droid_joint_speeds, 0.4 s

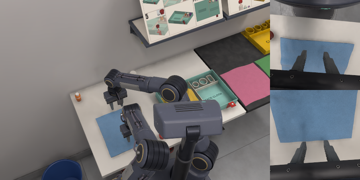R joints -33 49 -4 70 -15 72 36, 515 30 77, 0 0 -100, 1 100 0, 43. L joints -97 42 -75 117 25 61 9, 305 31 76, 0 0 -100, 0 100 0, 41. Torso joints 406. Base. Camera -293 269 1274, 57 -24 -79, -42 -91 -2

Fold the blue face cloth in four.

[0.05, 0.16, -0.03, 0.11, -0.01, -0.27, 0.04, 0.61, 0.25, 0.08, 0.28, 0.24, 0.16, -0.41, -0.20, 0.63, 0.000, 0.000, 0.000, 0.000]
